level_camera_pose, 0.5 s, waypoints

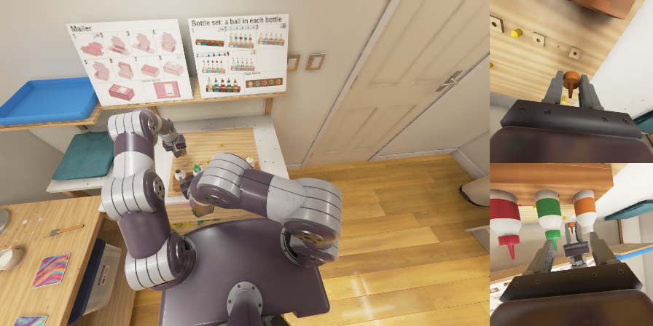R -240 640 347, -45 47 76, -85 1 -52, 68. L -339 704 524, -4 99 15, -96 0 -27, 32. Base. Camera 804, 0 84 54, 100 0 0
R440660337455547576415501448068 L415676381496599515404500473032 B500500500

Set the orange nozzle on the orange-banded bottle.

R428674337455548576414501448068 L421659351499600503404500471022 B500500499
